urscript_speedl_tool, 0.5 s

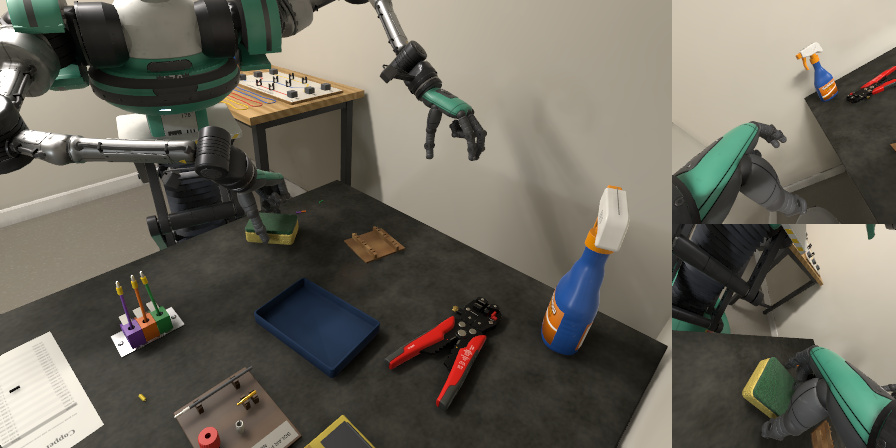R -130 427 666, 31 95 -3, 11 0 99, 58, tips 15 -3 125, 15 97 126, 6 44 74, -10 41 65, -21 39 60. L 241 324 775, 10 96 -27, -72 26 64, 84, tips 15 3 125, 24 -97 125, 6 -96 126, -10 -40 66, -22 -40 59. Base. Camera 457, 0 54 84, 100 0 0

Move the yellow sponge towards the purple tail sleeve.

speedl(in_tool([0.005, -0.013, -0.110, 0.10, 0.00, 0.29]), a=5) # right
rq_move(90) # right
set_thumb([0.000, 0.000, 0.000]) # right
set_index([0.000, 0.000, 0.000]) # right
set_middle([0.000, 0.000, 0.000]) # right
set_ring([0.000, 0.000, 0.000]) # right
set_little([0.000, 0.000, 0.000]) # right
speedl(in_tool([0.000, 0.000, 0.000, 0.00, 0.00, 0.00]), a=5) # left
rq_move(30) # left
set_thumb([0.000, 0.000, 0.000]) # left
set_index([0.000, 0.000, 0.000]) # left
set_middle([0.000, 0.000, 0.000]) # left
set_ring([0.000, 0.000, 0.000]) # left
set_little([0.000, 0.000, 0.000]) # left
set_base([0.000, 0.000, 0.000])
